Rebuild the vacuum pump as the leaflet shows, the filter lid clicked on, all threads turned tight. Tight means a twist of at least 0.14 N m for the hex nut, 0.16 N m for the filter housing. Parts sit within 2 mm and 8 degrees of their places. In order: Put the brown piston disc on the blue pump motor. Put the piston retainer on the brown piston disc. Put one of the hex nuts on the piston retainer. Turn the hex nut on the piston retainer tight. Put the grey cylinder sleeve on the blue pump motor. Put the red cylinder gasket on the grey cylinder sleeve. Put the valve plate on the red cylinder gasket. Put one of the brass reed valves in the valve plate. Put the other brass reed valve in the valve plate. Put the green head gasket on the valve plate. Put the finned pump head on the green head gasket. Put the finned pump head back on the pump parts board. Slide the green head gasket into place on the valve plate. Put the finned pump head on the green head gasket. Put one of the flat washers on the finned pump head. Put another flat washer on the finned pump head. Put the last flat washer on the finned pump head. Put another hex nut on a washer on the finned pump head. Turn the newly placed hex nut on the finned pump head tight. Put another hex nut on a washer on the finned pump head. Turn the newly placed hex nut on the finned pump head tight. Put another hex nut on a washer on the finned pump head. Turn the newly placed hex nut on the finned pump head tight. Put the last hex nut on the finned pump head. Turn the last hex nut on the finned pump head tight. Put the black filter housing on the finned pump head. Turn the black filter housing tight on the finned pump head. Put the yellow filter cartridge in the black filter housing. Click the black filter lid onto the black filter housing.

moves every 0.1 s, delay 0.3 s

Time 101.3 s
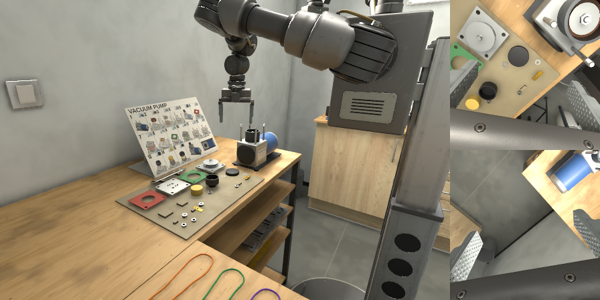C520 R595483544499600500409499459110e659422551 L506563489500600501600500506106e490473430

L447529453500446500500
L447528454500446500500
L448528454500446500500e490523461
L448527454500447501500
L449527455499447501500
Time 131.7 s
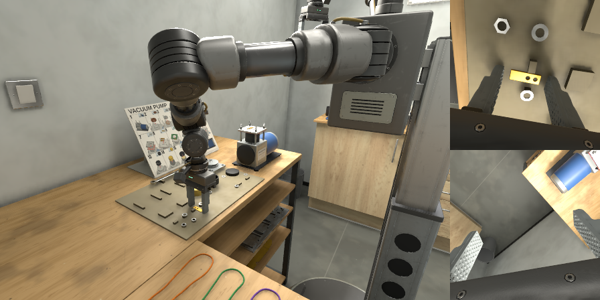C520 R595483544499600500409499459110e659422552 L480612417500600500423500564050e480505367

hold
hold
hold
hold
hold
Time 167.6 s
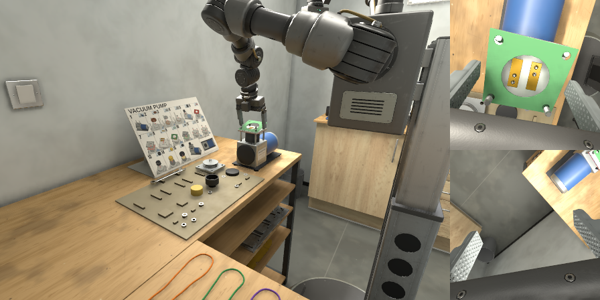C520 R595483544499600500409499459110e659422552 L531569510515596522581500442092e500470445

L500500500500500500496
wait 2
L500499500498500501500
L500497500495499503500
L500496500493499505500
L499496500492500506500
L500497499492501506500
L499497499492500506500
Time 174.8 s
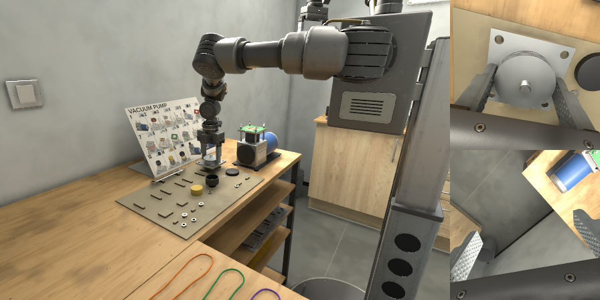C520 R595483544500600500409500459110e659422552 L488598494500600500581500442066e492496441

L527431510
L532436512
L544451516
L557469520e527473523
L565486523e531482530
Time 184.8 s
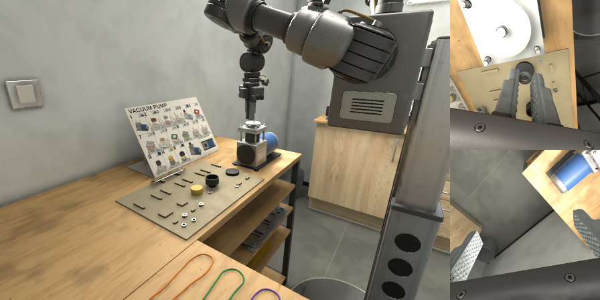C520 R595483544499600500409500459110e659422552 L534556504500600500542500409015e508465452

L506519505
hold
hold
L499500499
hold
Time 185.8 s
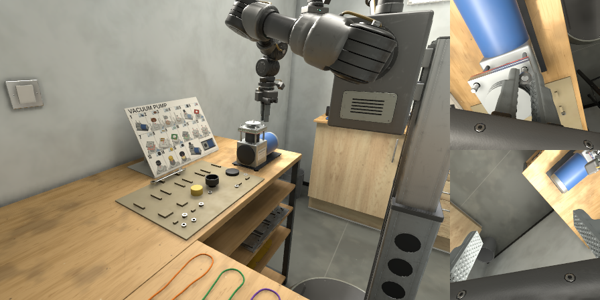C520 R595483544499600500409499459110e659422552 L544564512500600500535500406015e517471462

L500505500
L500505500
L500505500
L500505500
L500506499
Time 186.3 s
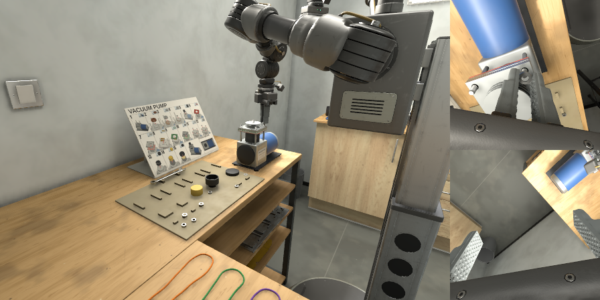C520 R595483544499600500409499459110e659422552 L543566512500600500535500406015e516473462

L500500499
hold
L500499499
hold
hold
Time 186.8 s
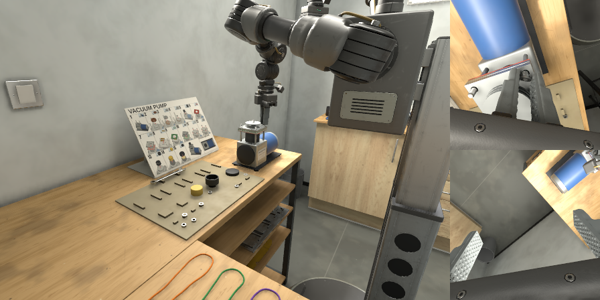C520 R595483544499600500409499459110e659422552 L543567512500600500535500406015e516473462

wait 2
L501499500
L501499500500500501500
L501501500
L501503500
L501505500
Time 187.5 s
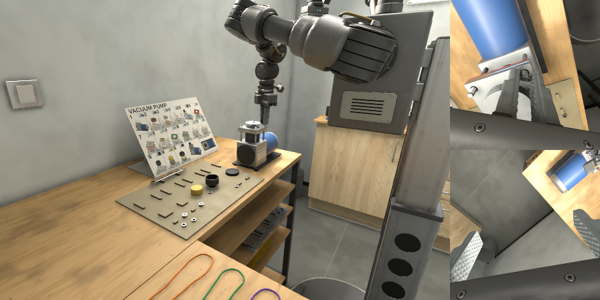C520 R595483544500600500409499459110e659422552 L543567512499600500535500406015e516473462

L500500500
L501499500
hold
hold
hold
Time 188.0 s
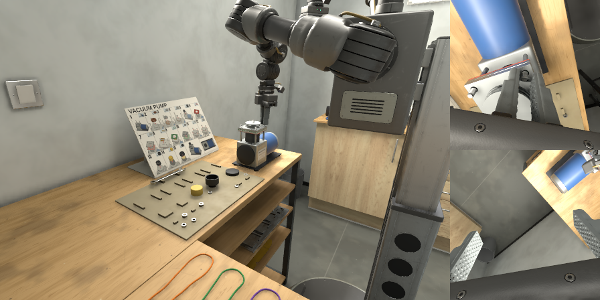C520 R595483544499600500409499459110e659422552 L543567512499600500535501406015e517473463

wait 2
L501499500501501500500
L501499500501501499500
L501501500501500499500
L501503500
L501505500
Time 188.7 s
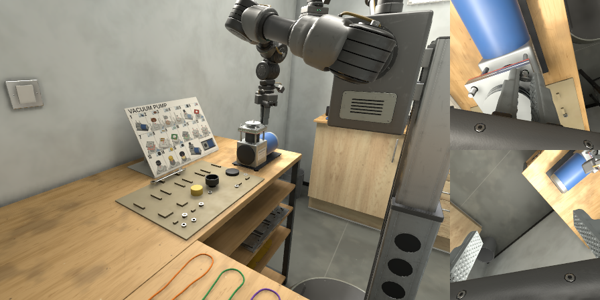C520 R595483544500600500409499459110e659422552 L543567512499600501535501406015e516473462

L500500500
hold
L501499500
hold
hold
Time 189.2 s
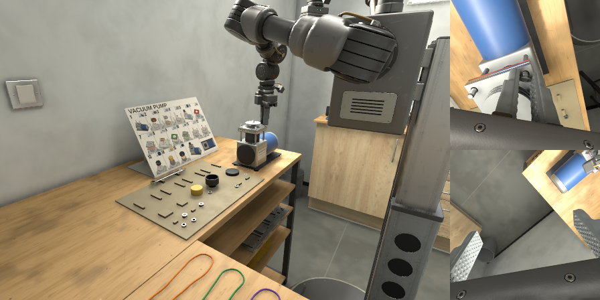C520 R595483544499600500409499459110e659422552 L543567512499600501535501406015e516473462

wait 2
L501500500501500499500
L501499500502500498500
L501500500
L501503500
L501505500
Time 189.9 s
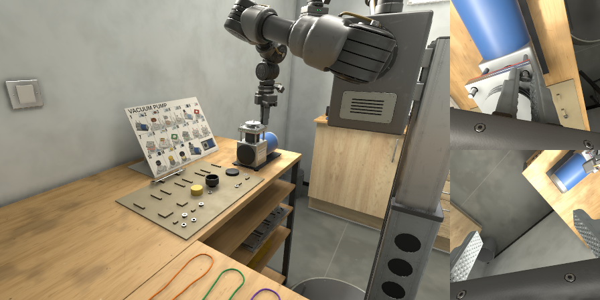C520 R595483544499600500409499459110e659422552 L543567512500600502535502406015e515474461

L501500500
hold
hold
hold
hold
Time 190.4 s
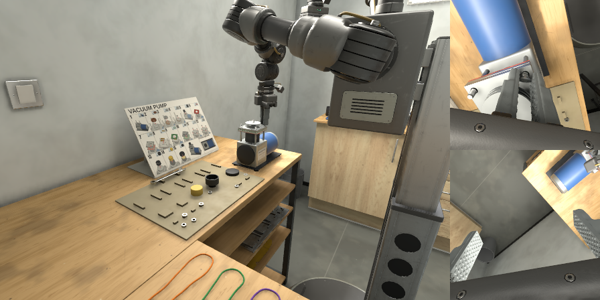C520 R595483544499600500409499459110e659422552 L544568512501600503535502406015e515474461

hold
L500499500
L498499499
L496499498499501501500
L495500498
L496502499
L498504499
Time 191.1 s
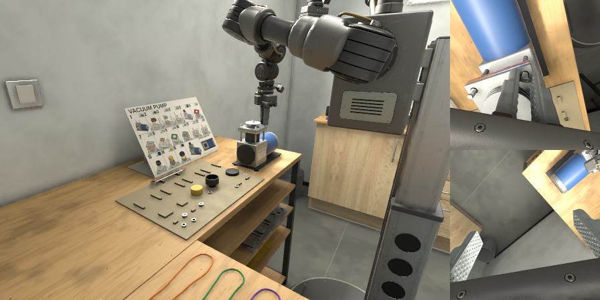C520 R595483544499600500409499459110e659422552 L543567512501600503535502406015e514474461

L499505499
L500500500
hold
hold
hold
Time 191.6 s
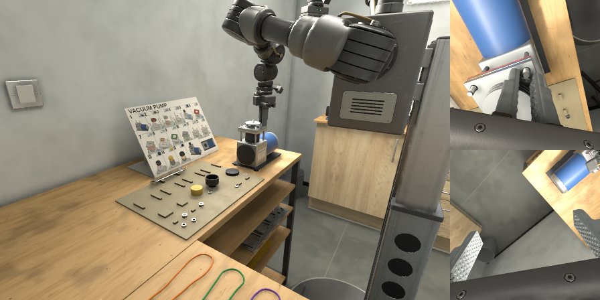C520 R595483544499600500409499459110e659422552 L542568512500600502534502406015e514474461

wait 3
L500499500499500502500
L501499500497500505500
L501500501497500505500
L501502501
L500504500
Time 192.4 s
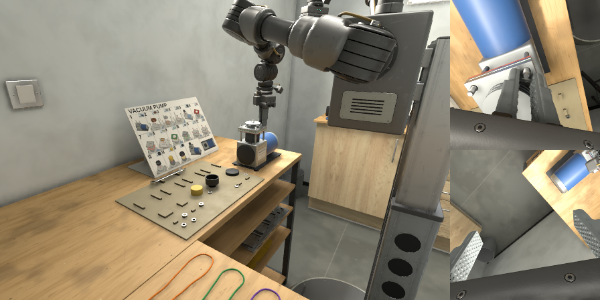C520 R595483544500600500409500459110e659422552 L542568512499600501534501406015e516473462

L500500500
hold
hold
hold
hold
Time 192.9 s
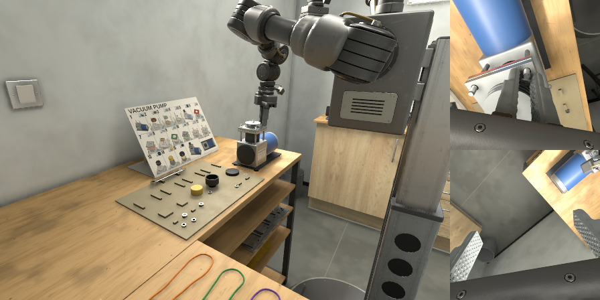C520 R595483544500600500409500459110e659422552 L542568512495600499534501406015e518473464

hold
hold
L500499500502500499500
L501499500503500498500
L501501500
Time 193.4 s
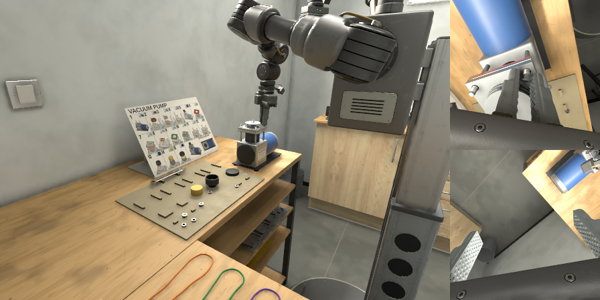C520 R595483544499600500409499459110e659422552 L542568512495600499534501406015e518473464

L500504499501500499500
L500505500
L500500500
hold
hold
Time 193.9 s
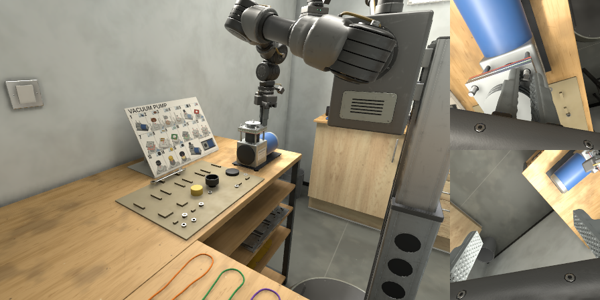C520 R595483544499600500409499459110e659422552 L542568512497600502534503406015e516474462

hold
hold
hold
L500491500
L499481499
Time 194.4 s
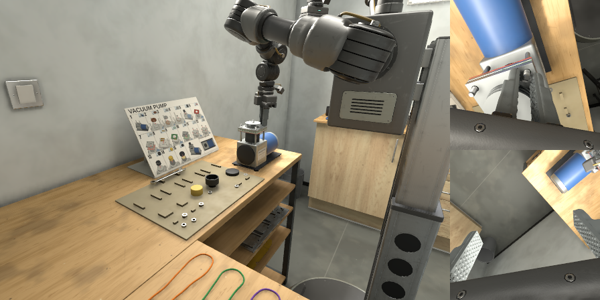C520 R595483544500600500409499459110e659422552 L542568512497600502534503406015e516474462

L494472496
L486470490
L469476479500500499500
L454487470
L446505465499500499500
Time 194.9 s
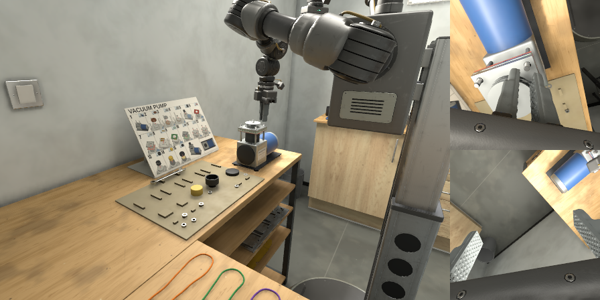C520 R595483544499600500409499459110e659422552 L540559511497600502534503406015e515467459

L446520465
L452535468499500499500
L458545471
L462551474
L463554475
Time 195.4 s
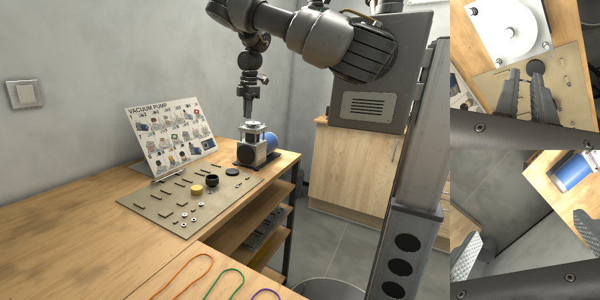C520 R595483544500600500409499459110e659422552 L519561497498600501534502406015e498469441

L465556477500500500500
L468557479
L474558483499500499500
L481556488
L489545493
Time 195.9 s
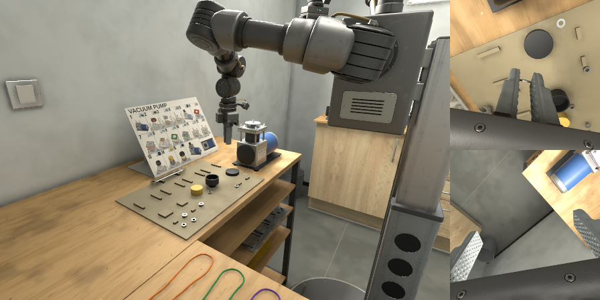C520 R595483544499600500409499459110e659422552 L500586484499600501534501406015e488487432

L495533496
L498520498
L500511499
L500505500
L501505500
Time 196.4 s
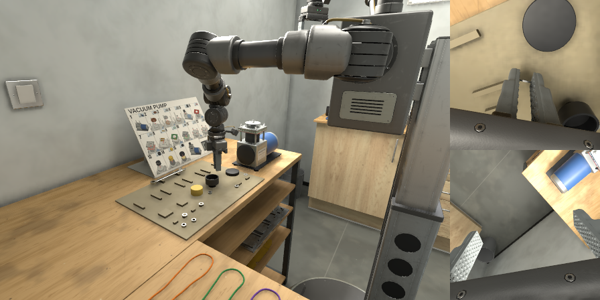C520 R595483544499600500409499459110e659422552 L493609480500600499534499406015e487502432

hold
hold
hold
L500500500500500500511
hold
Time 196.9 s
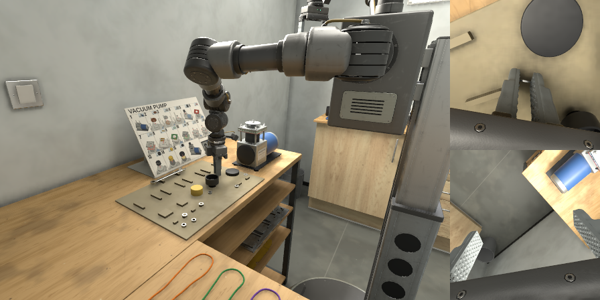C520 R595483544499600500409499459110e659422552 L493611480500600500534500406015e487504432

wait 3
L500500500
hold
hold
L502500501
L504500501
hold
L501501500
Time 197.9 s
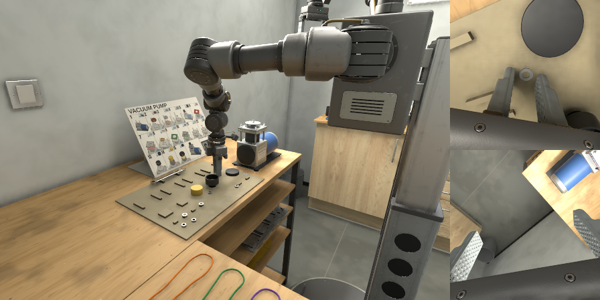C520 R595483544499600500409499459110e659422552 L493611480500600500534500406026e487504432

hold
L500501500
hold
L500500500500500500487
hold
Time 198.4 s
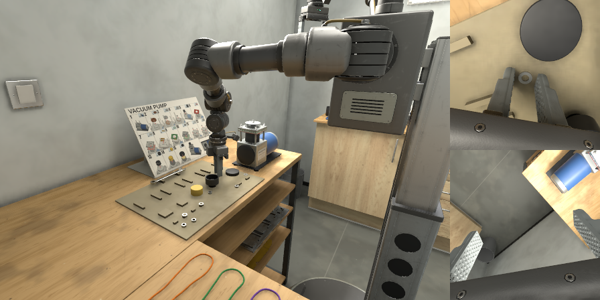C520 R595483544499600500409499459110e659422552 L494612480500600500534500406025e487504432

hold
hold
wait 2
L502487501e500487500
L504472502
L509453506
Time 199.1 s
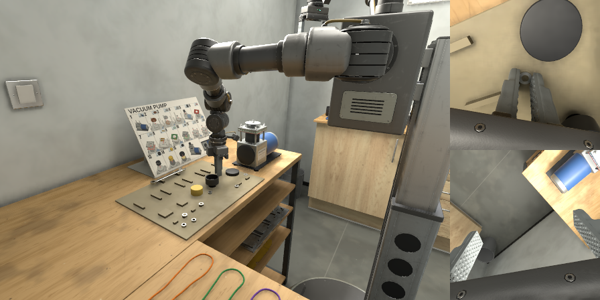C520 R595483544499600500409499459110e659422552 L494612480500600500534500406015e487504432

L516442510
L523437515
L529437518
L533440522
L536443524
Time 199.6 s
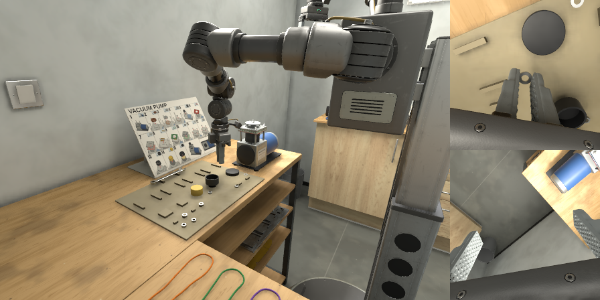C520 R595483544500600500409500459110e659422552 L500590484500600500534500406015e488488433

L539447526
L542451527
L548462530500499500500
L553474534
L555492536e539495540
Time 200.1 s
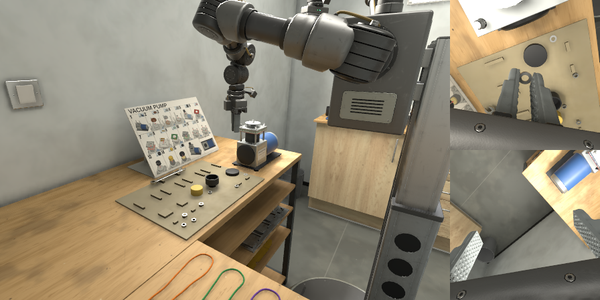C520 R595483544500600500409500459110e659422552 L516565494500600500534500406015e498470442

L551507534
L536519524500500499500
L519524513
L505518504
L501508500
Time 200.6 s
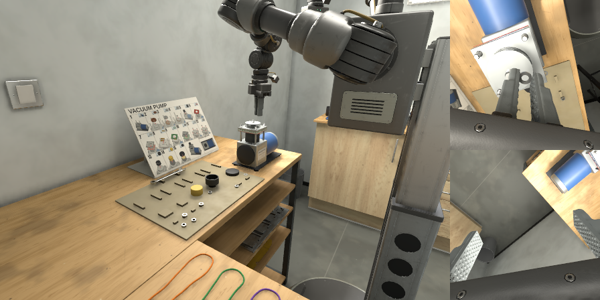C520 R596483544499600500409499459110e659422552 L542559511500600499535500406015e516468460

hold
hold
hold
L500500500
L499502500
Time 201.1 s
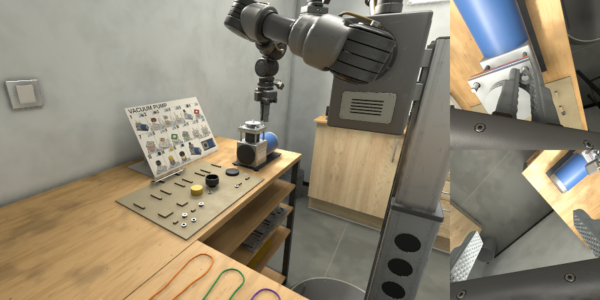C520 R595483544500600500409500459110e659422552 L543564512501600500535500406015e516472462

L499503500
L500504500
L500504500
L500505500
L500506500
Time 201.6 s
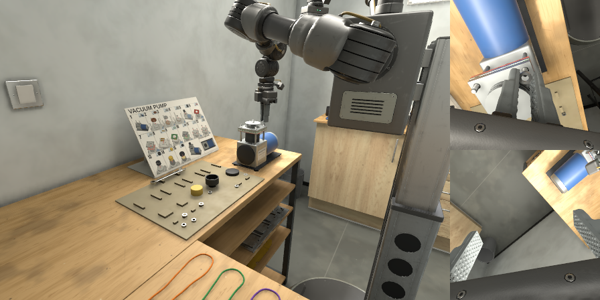C520 R595483544500600500409499459110e659422552 L543565512501600500535500406015e516472462

L500506499
L500505499
L500505500
L500505500
L500505500
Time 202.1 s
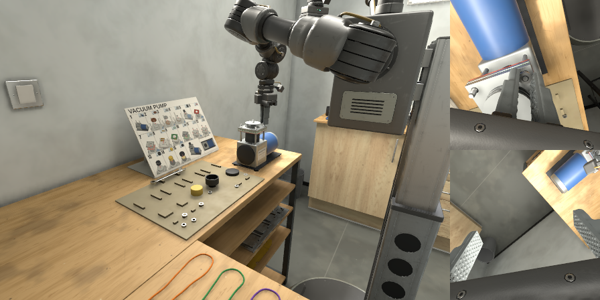C520 R595483544499600500409499459110e659422552 L544567512501600500535500406015e516474462

L500503500
L500502500
hold
hold
hold
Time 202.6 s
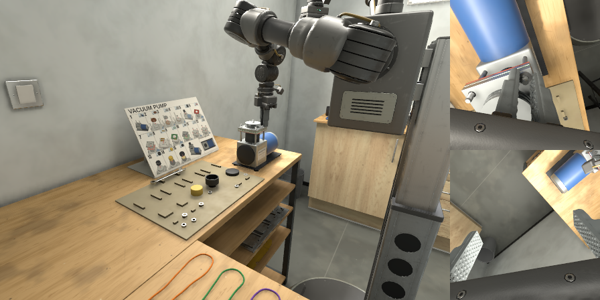C520 R595483544499600500409499459110e659422552 L543569512501600500535500406015e516476463

L500500499500500500506
hold
L500500500
hold
hold
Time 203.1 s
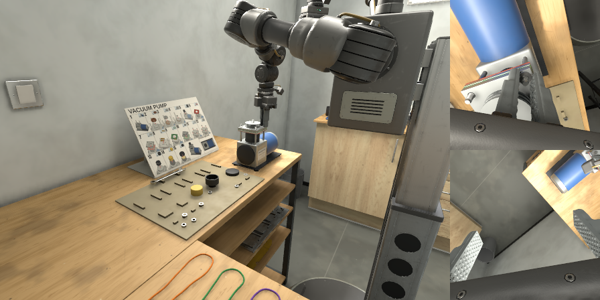C520 R595483544499600500409499459110e659422552 L544570512501600500535500406021e516476463

hold
L500489500
L499478497
L491466486500498500500
L482464472500495500510
L471477458500492500500
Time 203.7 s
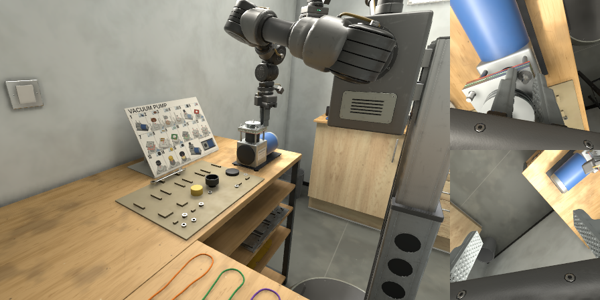C520 R595483544499600500409499459110e659422552 L543566512501600500535500406021e516473462

L465497448500490500500
L462515444500490500500
L462523445499490500500
L463527447499490500500
L465529448499491500500e469517453
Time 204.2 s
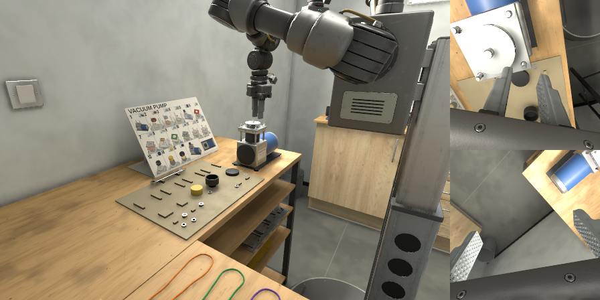C520 R595483544499600500409499459110e659422552 L530559492500600501547501411031e500468443

L466530448500491500500
L465531447500491500500
L465530447500490500500
L465530447500490500500
L465530447500490500500
